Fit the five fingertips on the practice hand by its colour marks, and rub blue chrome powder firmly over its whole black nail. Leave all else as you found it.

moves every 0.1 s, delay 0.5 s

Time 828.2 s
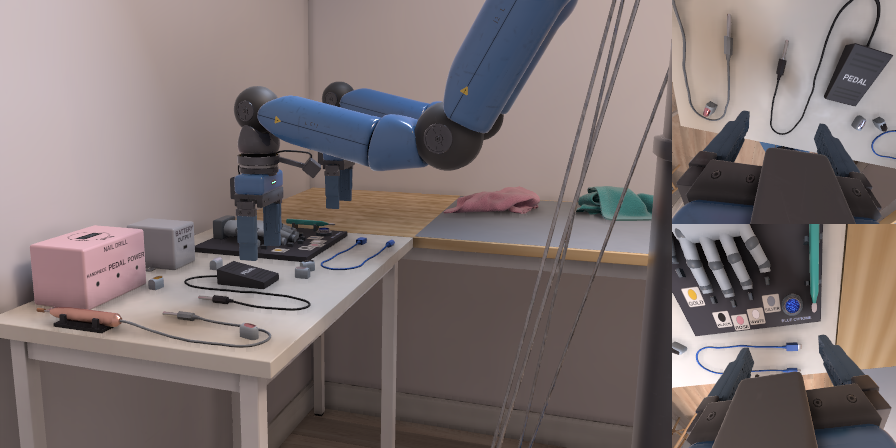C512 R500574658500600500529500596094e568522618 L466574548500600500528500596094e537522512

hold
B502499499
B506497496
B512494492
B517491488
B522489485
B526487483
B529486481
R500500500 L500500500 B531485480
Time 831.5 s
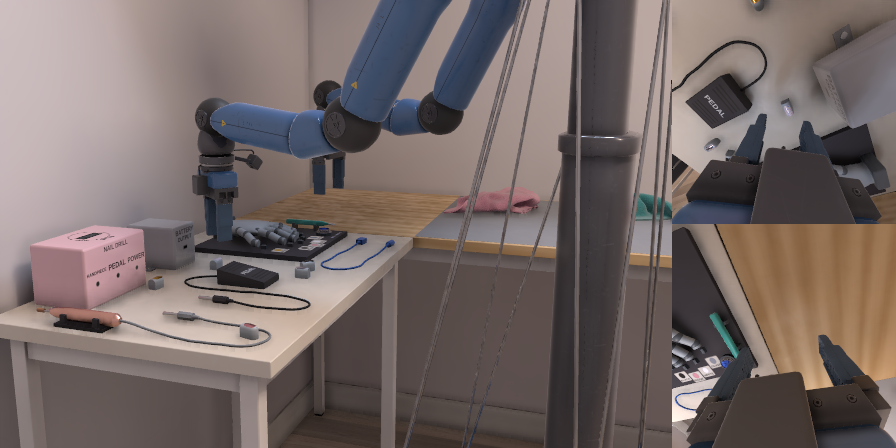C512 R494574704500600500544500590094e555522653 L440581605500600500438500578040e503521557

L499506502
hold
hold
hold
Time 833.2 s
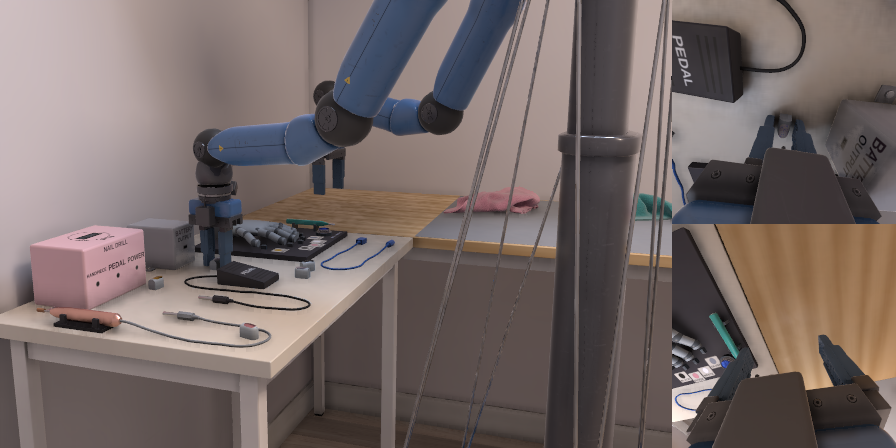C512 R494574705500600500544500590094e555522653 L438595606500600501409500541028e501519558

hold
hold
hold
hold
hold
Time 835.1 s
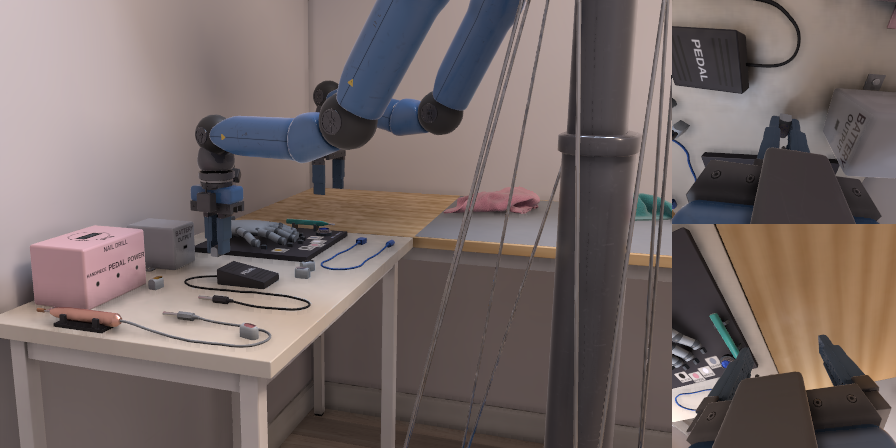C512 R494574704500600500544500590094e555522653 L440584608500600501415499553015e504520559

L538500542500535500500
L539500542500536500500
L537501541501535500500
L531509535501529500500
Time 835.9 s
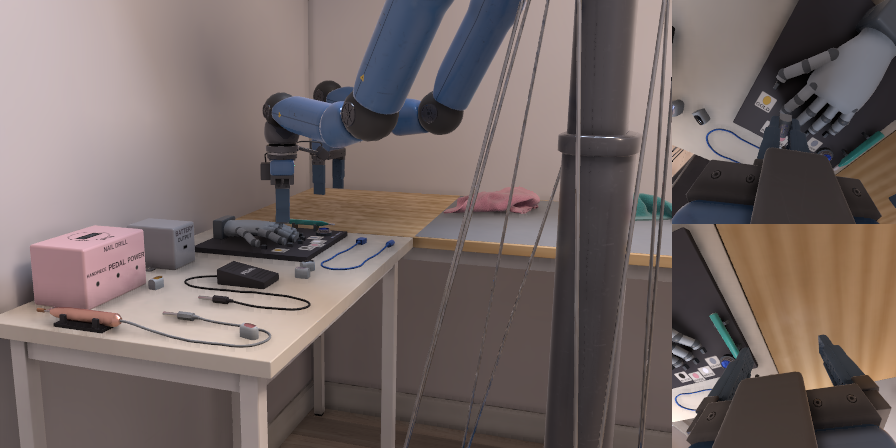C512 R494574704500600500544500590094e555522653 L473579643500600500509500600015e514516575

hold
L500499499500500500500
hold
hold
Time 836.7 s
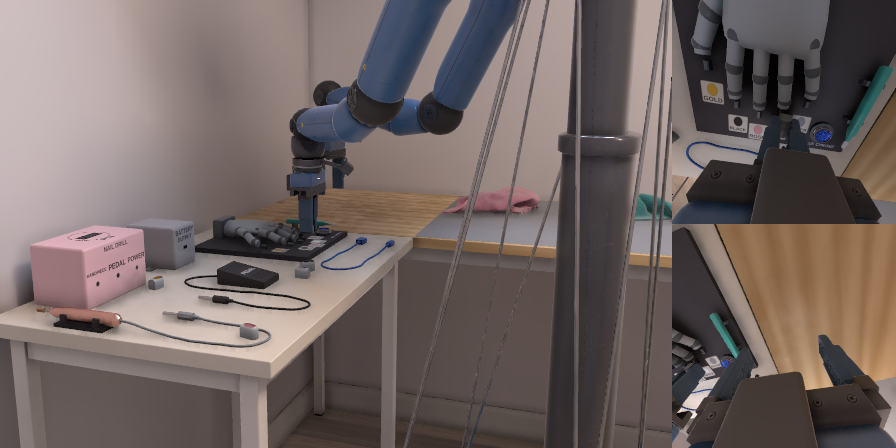C512 R494574704500600500544500590094e555522653 L482587653499600500535500594015e515512582

L496504500
L497504501
L498503500
L500502499
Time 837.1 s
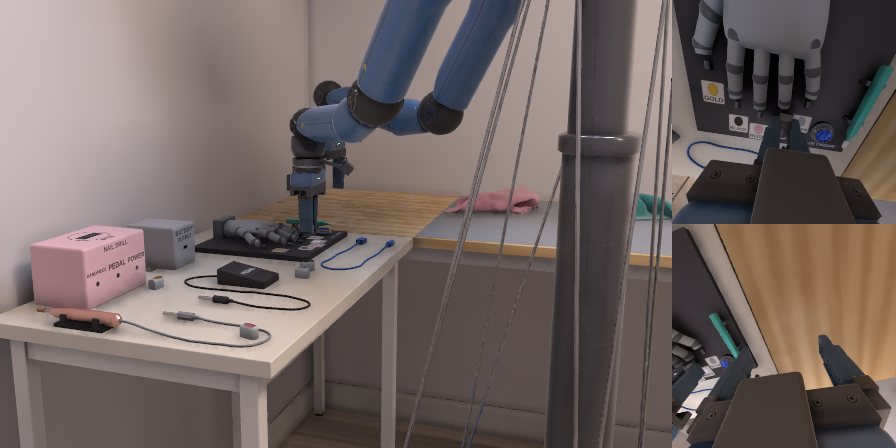C512 R494574705500600500544500590094e555522653 L482588652499600500535500594015e515512581

L502502499
hold
L501503500500500499500
hold
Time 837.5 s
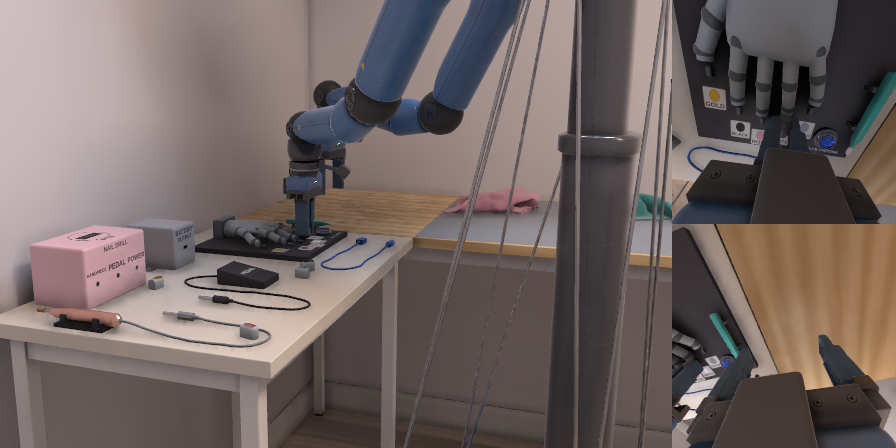C512 R494574705500600500544500590094e555522653 L480590652500600500535500594015e514511582

L500503501
L500503500
L500502499
hold
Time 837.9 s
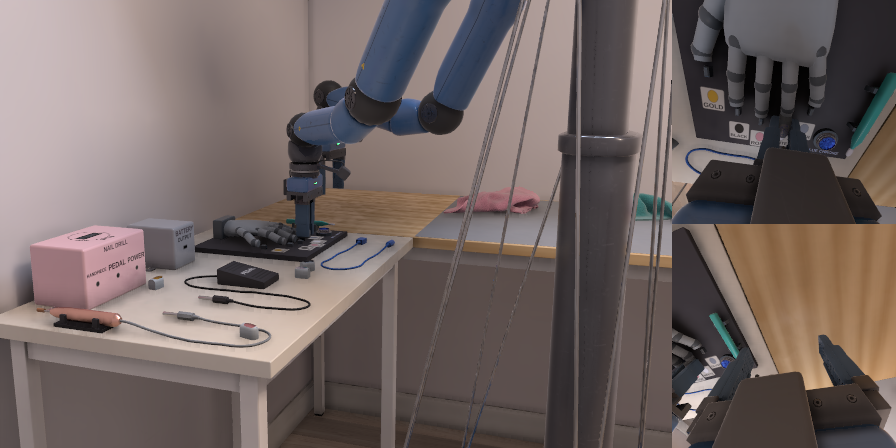C512 R494574704500600500544500590094e555522653 L480590652499600500535500594015e514511582

hold
L500500500500500500510
L500500500500500500507
hold
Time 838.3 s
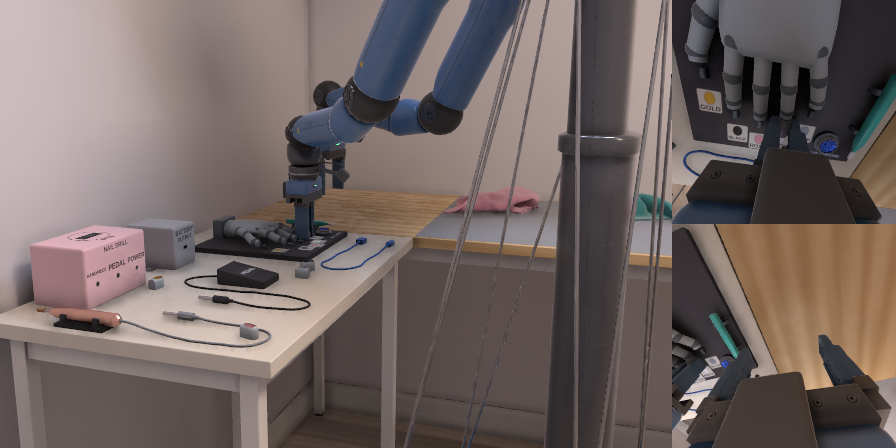C512 R494574705500600500544500590094e555522653 L480592652500600500535500594015e513511583

hold
hold
hold
L500491499
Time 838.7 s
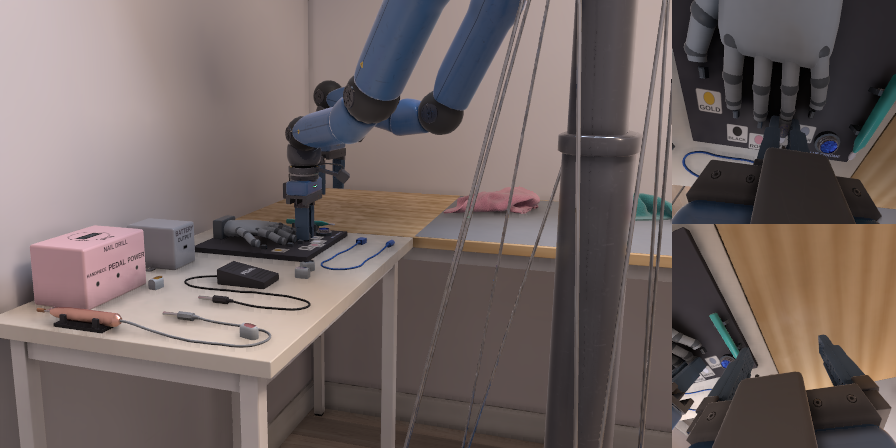C512 R494574704500600500544500590094e555522653 L480592652500600500535499594025e513511583

L500481497500498500518
L501472488500492500500
L503469475500485500500
L504479460500480500500
L505492450499476500500
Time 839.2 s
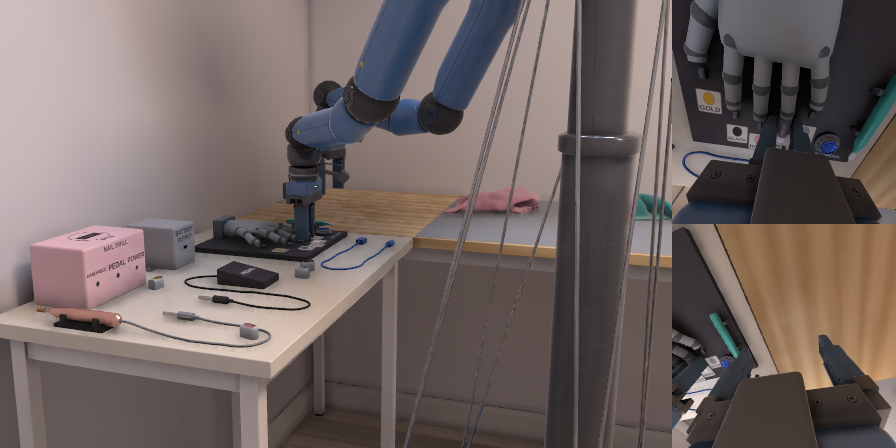C512 R494574705500600500544500590094e555522653 L480590652500600500535500594022e514511582

L505499446499475500500
L505501446500475500500
L505502446500475499500
L505505448499475499500
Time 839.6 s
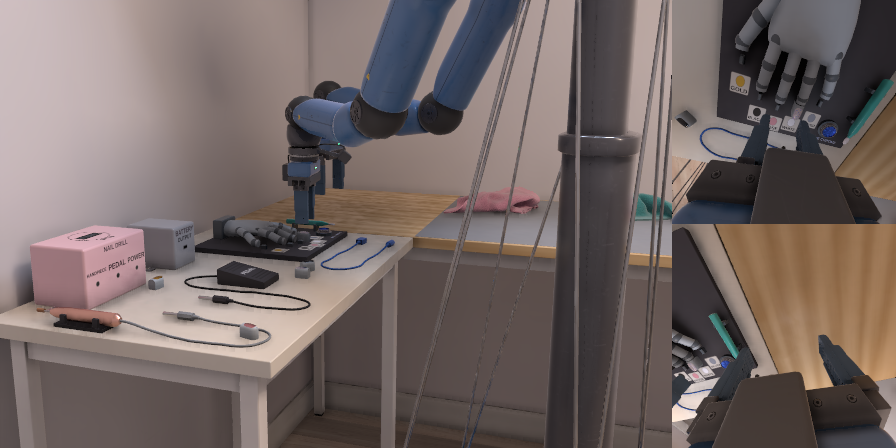C512 R494574705500600500544500590094e555522653 L481579642500600501515499599040e518520570

L504511455499478500500
L503516464499482500500
L502516476499488500500
L501513486500495500500
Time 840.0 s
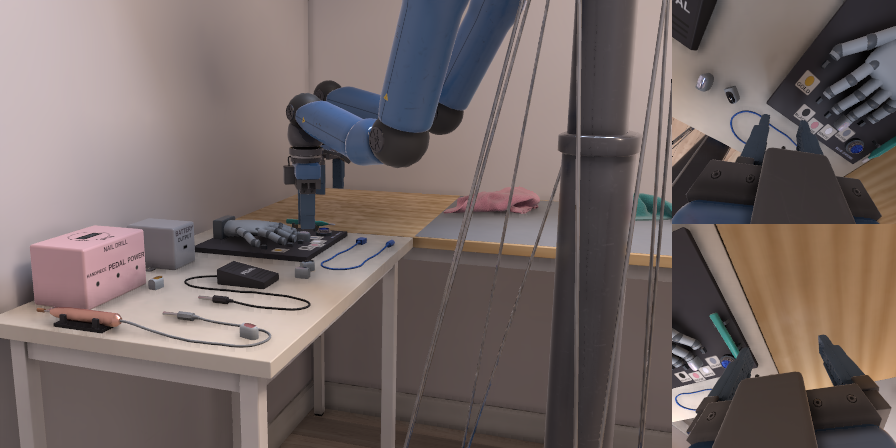C512 R494574704500600500544500590094e555522653 L483579618500600501477499597040e526529550

L501507494
hold
hold
L501506500500500500488
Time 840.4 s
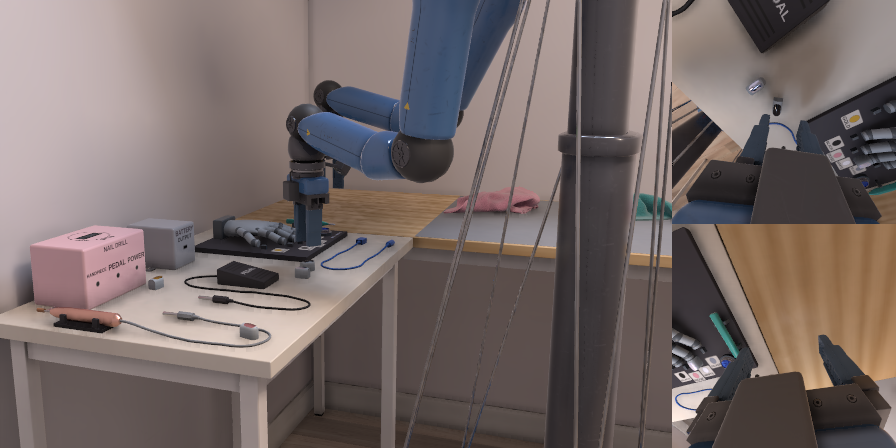C512 R494574704500600500544500590094e555522653 L484585602500600500451500587040e532531538

L502513500
L501516500
L500514500
L500510500500499501500
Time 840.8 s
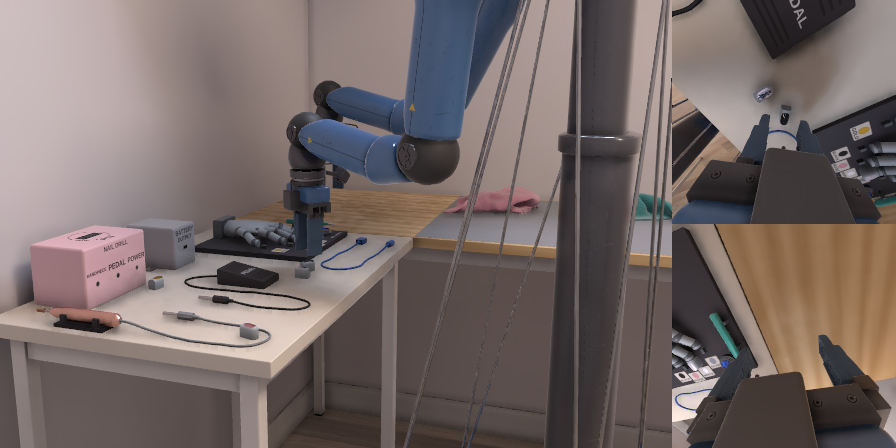C512 R494574705500600500544500590094e555522653 L484587600500600500450500587040e533531537

L500506500
L500502500500500500500
L500500500
hold
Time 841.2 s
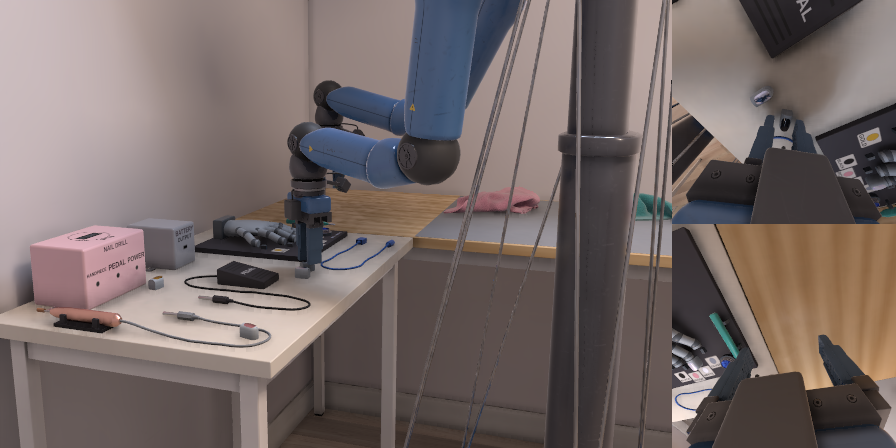C512 R494574704500600500544500590094e555522653 L484593600500600500450500587028e533531537

L500500500500500500472
hold
hold
hold
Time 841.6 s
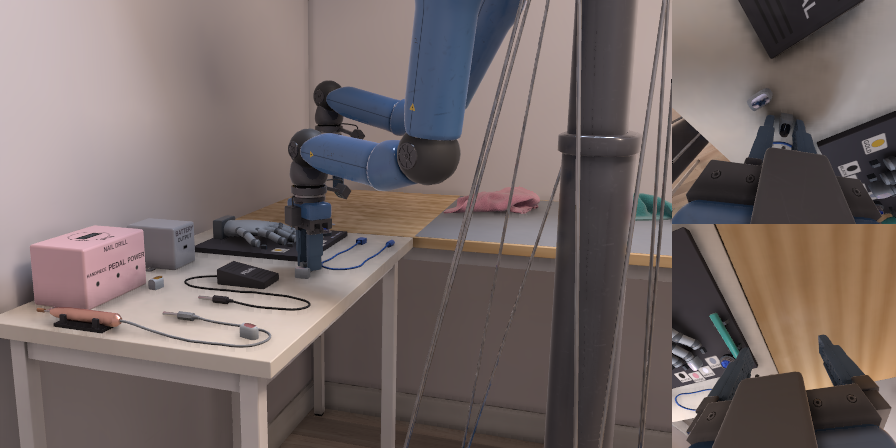C512 R494574704500600500544500590094e555522653 L484595600500600500450500586028e533531537

hold
hold
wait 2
L501490500
L500479501500502500500
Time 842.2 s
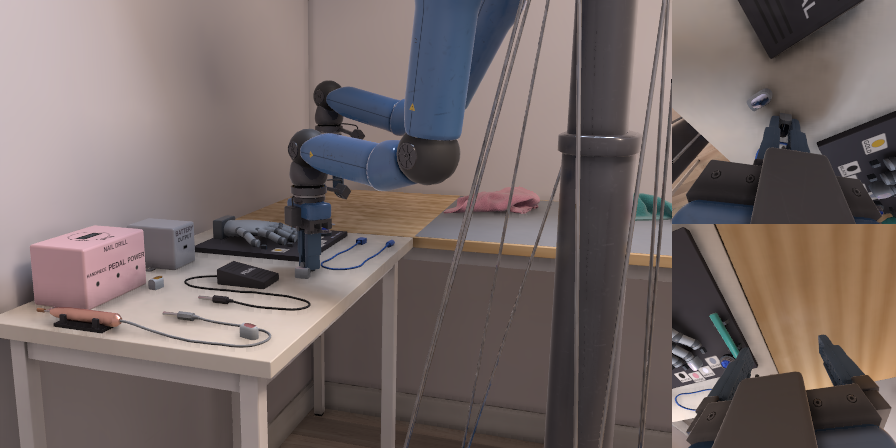C512 R494574704500600500544500590094e555522653 L484595600500600500450500586015e533531537

L498468509500512500500
L495463521499523500500
L491474536499529500500
L487489548500532500500
L485497553500534500500
L485501553500533500500
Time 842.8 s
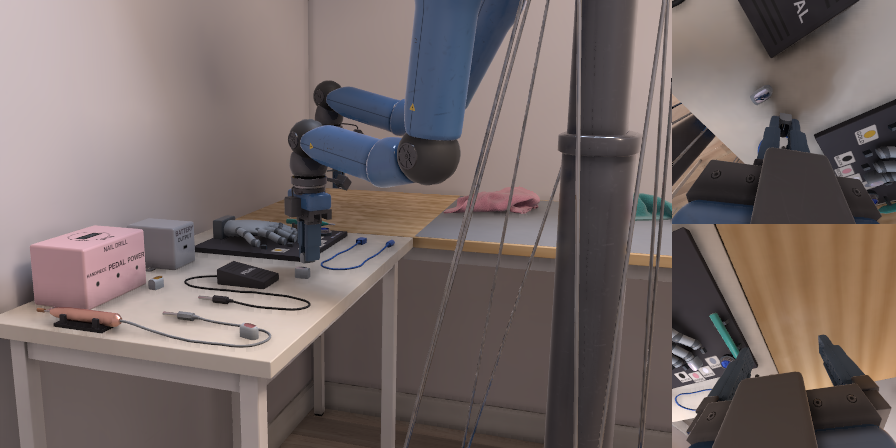C512 R494574704500600500544500590094e555522653 L484586602500600501457499590015e532531538

L488509544500527500500
L492517532501519500500
L496519517501510500500
L498516505
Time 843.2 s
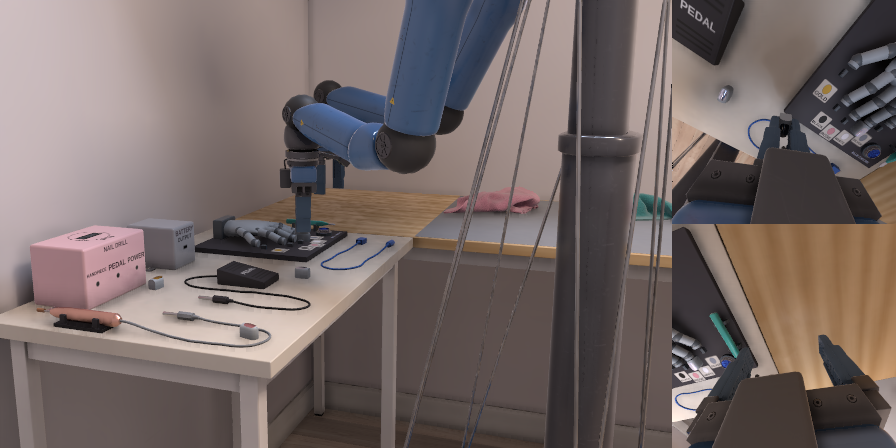C512 R494574705500600500544500590094e555522653 L479579621500600500504500600015e523527555

L499510500
hold
hold
L501500499500500500500
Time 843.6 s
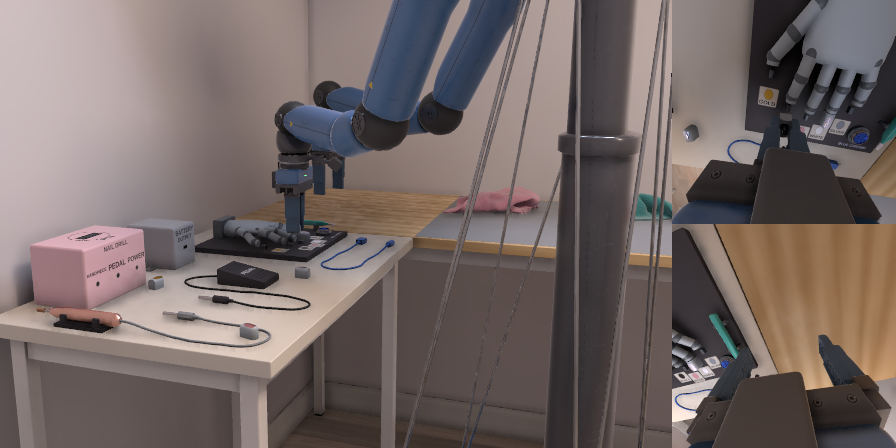C512 R494574705500600500544500590094e555522653 L475585637500600499534501594015e516520568

hold
hold
hold
L498502501
L496504502
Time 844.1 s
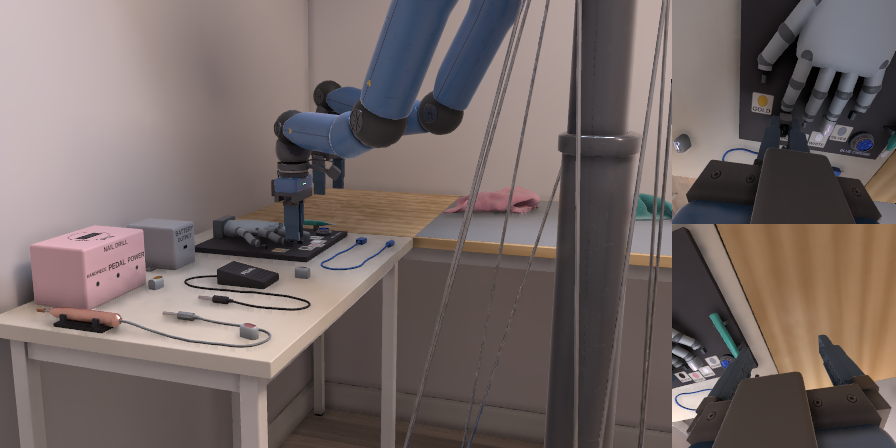C512 R494574704500600500544500590094e555522653 L475588637500600500534500594015e516520568

L497504501
L499504499
hold
L502502499
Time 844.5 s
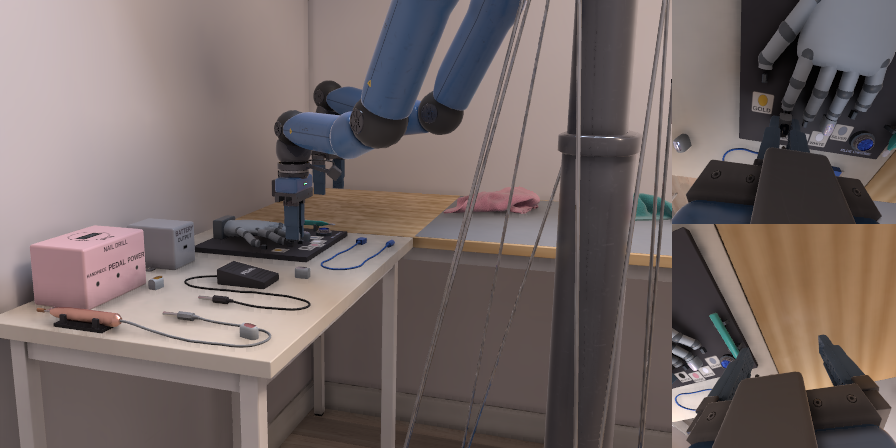C512 R494574704500600500544500590094e555522653 L475588636500600500534500594015e516520568

hold
L502502501
L501503501
L500502500
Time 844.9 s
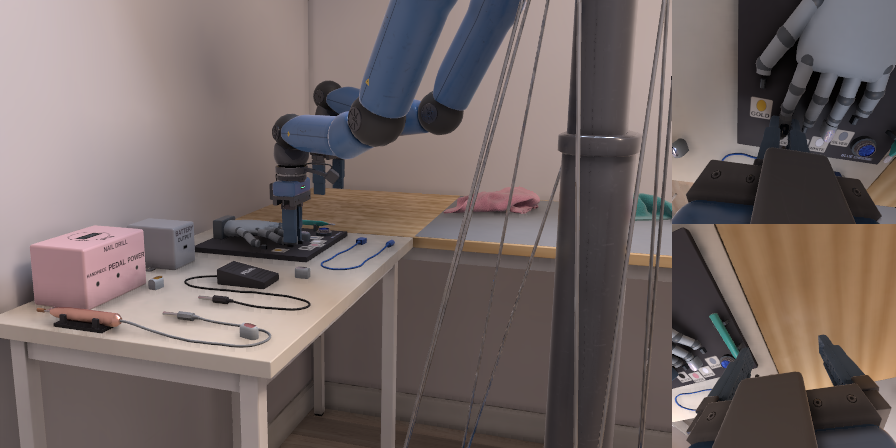C512 R494574705500600500544500590094e555522653 L474590637500600500534500594015e515520569

L500502500
L500503500
hold
hold
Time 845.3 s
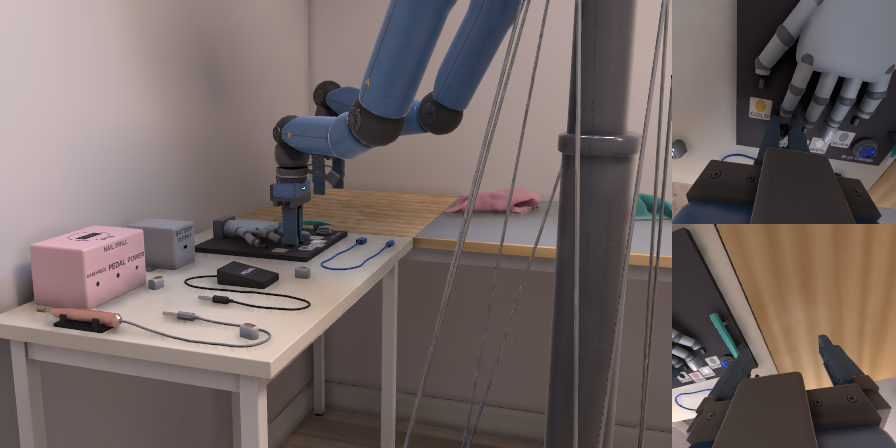C512 R494574704500600500544500590094e555522653 L474591637500600500534500594015e515520569

L500500500
hold
hold
hold
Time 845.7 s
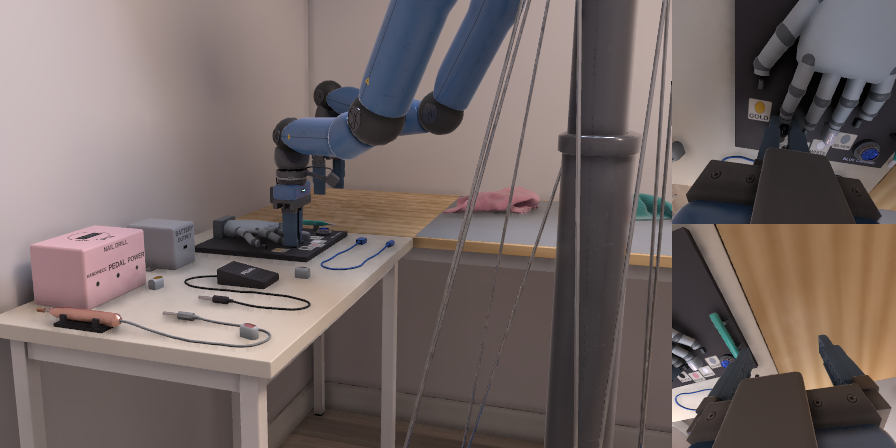C512 R494574704500600500544500590094e555522653 L474592637500600500534500594015e515519570

L500500500500500500510
L500500500500500500507
hold
hold
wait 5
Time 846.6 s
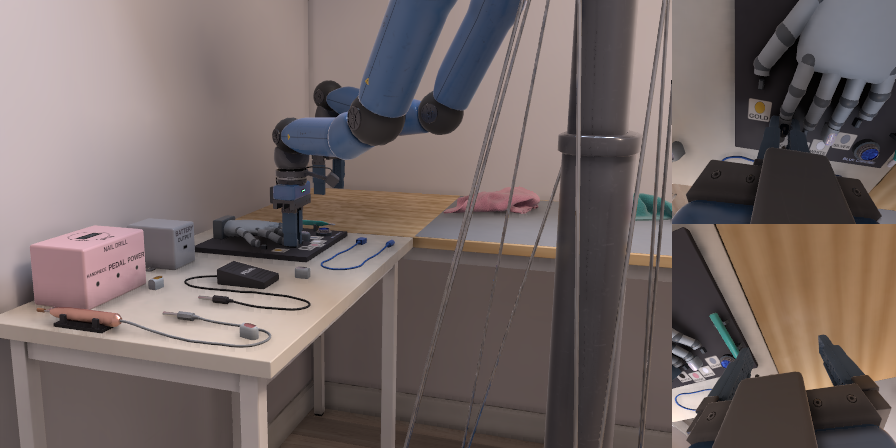C512 R494574704500600500544500590094e555522653 L474592637500600500534500594023e515519570

hold
hold
L500499499
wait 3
L501490499
L501480497500501500518
L499473483500502500500
L498471466500503500500
L498481451500504500500
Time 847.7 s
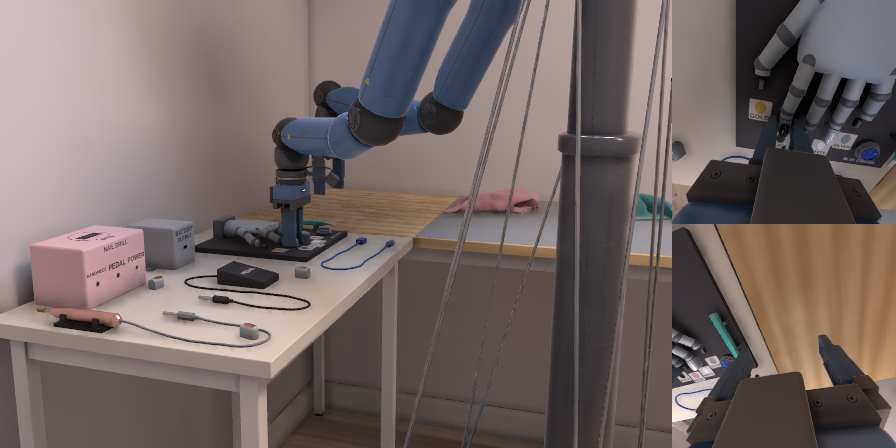C512 R494574704500600500544500590094e555522653 L474592637500600500534500594022e515519569

L498494442500504500500
L498500438500505500500
L498501438499505500500
L498501439499505500500
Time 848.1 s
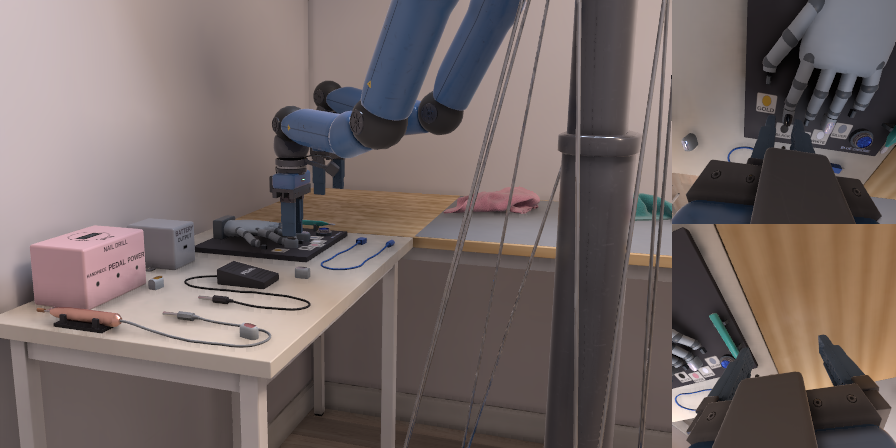C512 R494574705500600500544500590094e555522653 L474584634500600500535500594032e516522566

L497501439499505500500
L497501438499505500500
L497500438499505500500
L498500438500505500500
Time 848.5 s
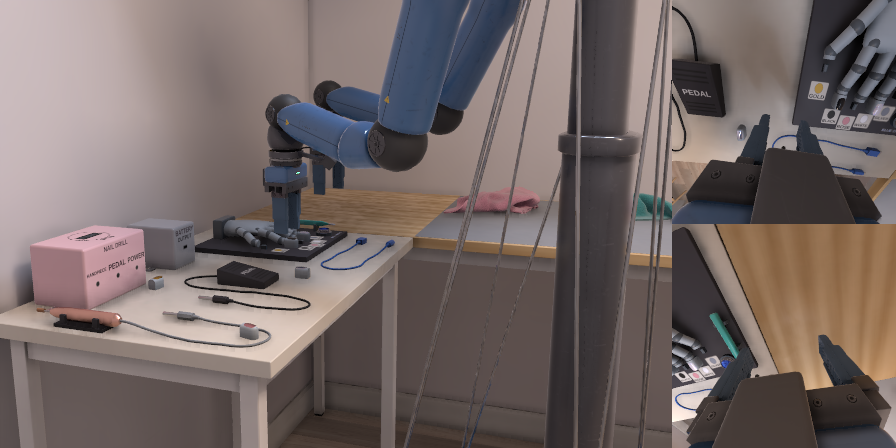C512 R494574704500600500544500590094e555522653 L472579606500600501542499591040e526530544

L498501438500504500500
L497501438499504500500
L497501438499505500500
L497501439499505501500
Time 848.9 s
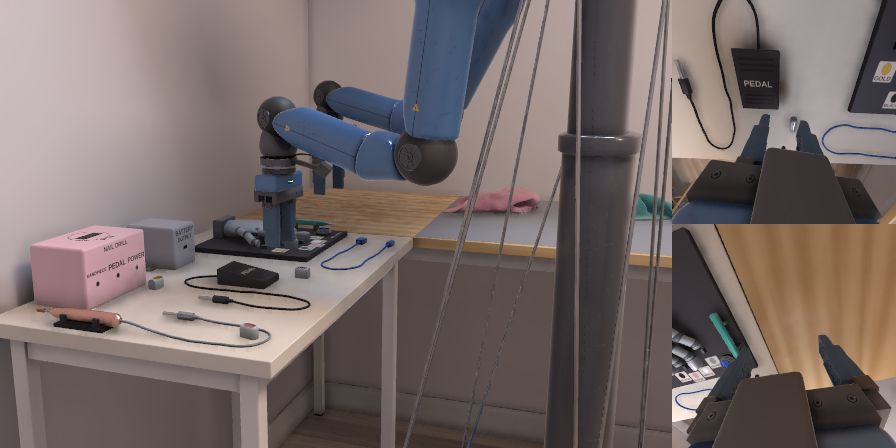C512 R494574705500600500544500590094e555522653 L471579580500600500549500587040e536532532

L497500439498505501500
L498501438498505500500
L497504439499505500500
L497510447499504500500
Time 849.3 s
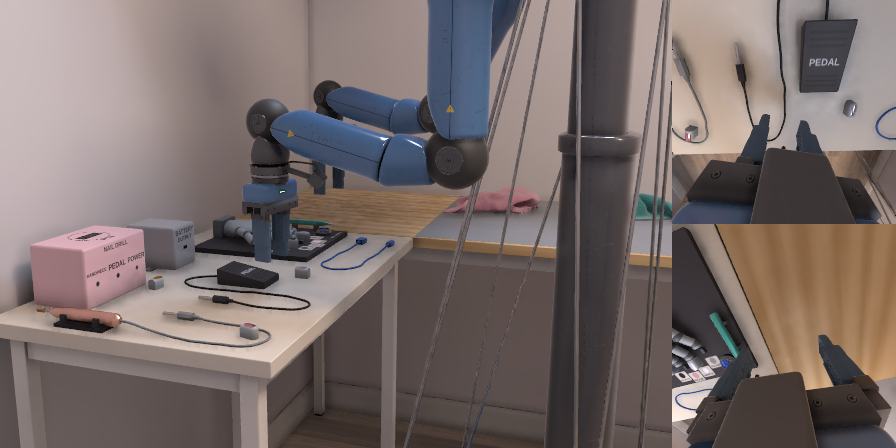C512 R494574704500600500544500590094e555522653 L469579552500600501555499584040e545532528

L498516456499503500500
L499517470499502500500
L499514483
L499508492499501500500
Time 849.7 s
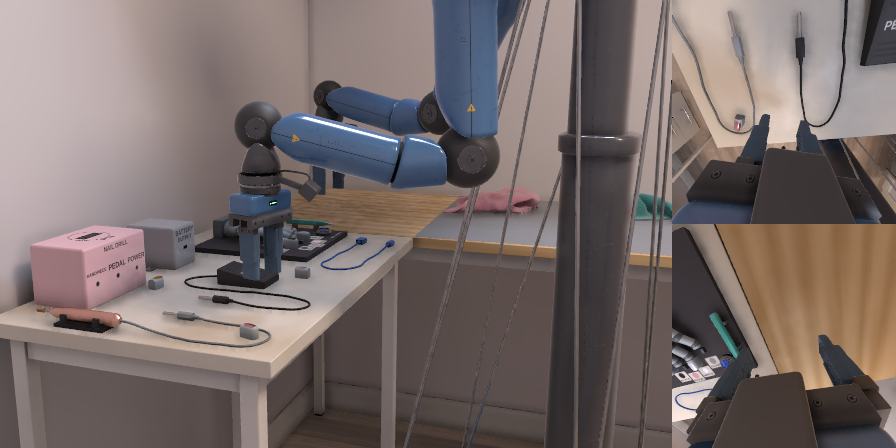C512 R494574705500600500544500590094e555522653 L468579529500600501560499580040e547531530

hold
hold
hold
L499507500500499500488
